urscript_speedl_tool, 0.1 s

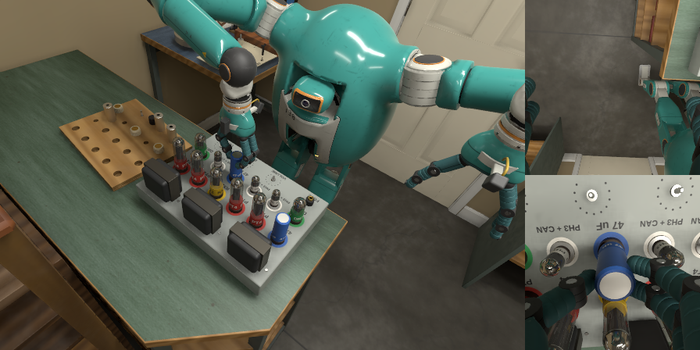R -10 517 535, 3 100 -2, 79 -3 -61, 22, tips 0 -20 144, 12 20 146, -12 18 146. L 376 377 319, 0 100 0, -79 0 61, 126, tips 0 75 145, 12 -74 147, -12 -74 147. Base. Camera 650, 8 73 68, 99 -11 0

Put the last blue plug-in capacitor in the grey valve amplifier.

speedl(in_tool([0.000, 0.000, 0.058, 0.00, 0.00, 0.00]), a=5) # right
rq_move(242) # right
set_thumb([0.000, 0.000, 0.000]) # right
set_index([0.000, 0.000, 0.000]) # right
set_middle([0.000, 0.000, 0.000]) # right
speedl(in_tool([0.000, 0.000, 0.000, 0.00, 0.00, 0.00]), a=5) # left
rq_move(0) # left
set_thumb([0.000, 0.000, 0.000]) # left
set_index([0.000, 0.000, 0.000]) # left
set_middle([0.000, 0.000, 0.000]) # left
set_base([0.000, 0.000, 0.00])
